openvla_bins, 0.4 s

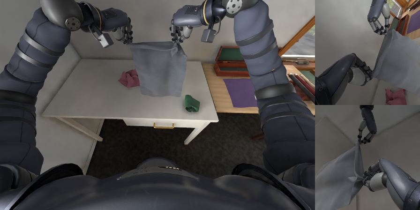R 79 -269 432, -7 8 99, -87 -49 -2, 0, tips 15 37 124, 23 52 126, 4 52 127, -12 47 121, -27 49 109. L -121 -270 434, 6 5 100, -68 74 0, 1, tips 16 -37 125, 21 -53 126, 4 -52 126, -12 -47 121, -28 -49 109. Base. Head 0 57. Camera 1437, 0 -54 -84

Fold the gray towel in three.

121 187 150 99 130 130 0 128 128 128 128 128 128 128 128 128 128 128 128 128 128 128 121 186 152 100 130 130 0 128 128 128 128 128 128 128 128 128 128 128 128 128 128 128 128 128 128 128 128
